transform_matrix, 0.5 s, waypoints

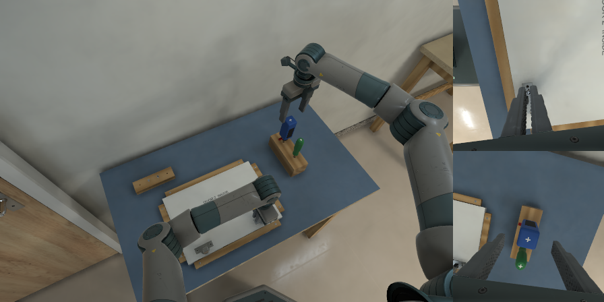R 738 -309 264, 0 0 -100, 24 -97 0, 85. L 460 -77 66, 0 0 -100, 99 14 0, 8. Base. Camera 187 144 1086, 49 -17 -85, -32 -95 1
right matrix: 0.971 0.237 -0.002 0.738 0.237 -0.971 -0.002 -0.309 -0.003 0.001 -1.000 0.264; gripper: 0.085
left matrix: -0.142 0.990 0.001 0.460 0.990 0.142 0.004 -0.077 0.004 0.001 -1.000 0.066; gripper: 0.008
base: 0.000 0.000 0.000

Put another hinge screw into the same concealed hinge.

left matrix: -0.142 0.990 0.003 0.459 0.990 0.142 0.002 -0.079 0.001 0.003 -1.000 0.042; gripper: 0.000
